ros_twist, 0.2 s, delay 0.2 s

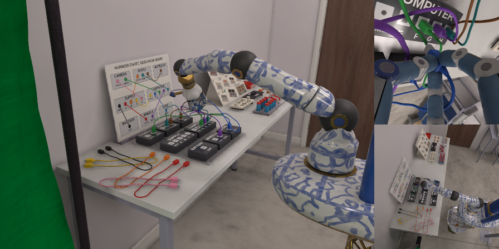R 678 -211 949, 1 -58 -82, -4 -82 58, 7, tips 0 -7 144, 12 5 146, -13 5 146. Base. Camera -9 1022 1375, 49 -80 -34, -85 -52 0

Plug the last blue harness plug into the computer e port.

twist: {linear: {x: 0.001, y: 0.000, z: -0.100}, angular: {x: 0.00, y: 0.00, z: 0.00}}
gripper: {position: 0.000}
thumb: {thumb_x: 0.000, thumb_y: 0.015, thumb_z: -0.010}
index: {index_x: 0.010, index_y: -0.010, index_z: 0.005}
middle: {middle_x: -0.007, middle_y: -0.010, middle_z: 0.003}
cmd_vel: {linear: {x: 0.000, y: 0.000}, angular: {z: 0.00}}
